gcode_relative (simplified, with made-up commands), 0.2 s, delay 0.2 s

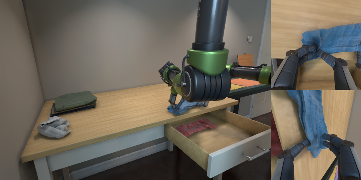R 484 -141 856, 72 10 -68, 68 9 73, 36, tips 0 -27 145, 12 26 146, -12 26 147. L 463 14 858, 16 -8 -98, 1 -100 9, 0, tips 0 7 142, 12 -7 144, -12 -9 145. Base. Camera -201 533 1184, 90 -36 -26, -38 -92 -5

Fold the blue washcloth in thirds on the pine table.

T1 G91 G1 X6.4 Y-1.4 Z3.0
